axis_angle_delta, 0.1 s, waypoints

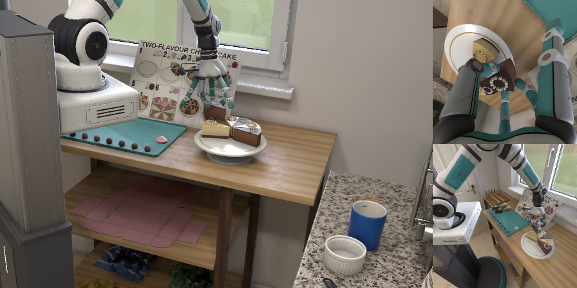R 584 132 149, 0 -21 -98, 96 27 -6, 41, tips 0 -28 147, 99 -33 140, 16 23 147, -17 24 147, -98 -32 140. Base. Camera -438 -1146 727, 58 71 -41, 79 -61 6

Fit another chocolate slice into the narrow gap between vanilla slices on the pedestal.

position: -0.1 0.0 -2.8; rotation: -0.26 0.19 -0.95 0.8; gripper: 2.6; thumb: 0.0 0.6 -0.2; index: 0.4 -0.2 -0.4; middle: -0.4 -0.3 -0.2; ring: 0.3 -0.6 -0.2; little: 0.0 0.0 0.0
base: 0.1 0.0 0.0
